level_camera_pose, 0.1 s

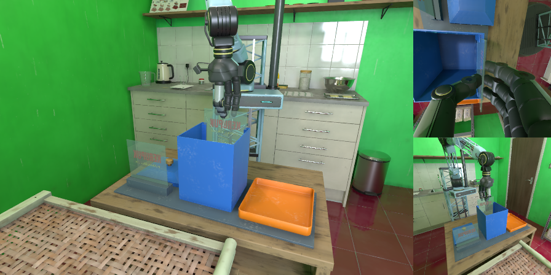R 62 191 837, 6 99 11, 40 -13 91, 0, tips 0 -10 175, 30 10 178, 0 10 178, -30 10 178. Camera 470, 0 33 95, 100 0 0
R515548459506599511540487591000t500500500i500500500m500500500r500500500

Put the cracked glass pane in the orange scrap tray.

R515533459506599512540487591000t500524487i500485493m500484493r500485493
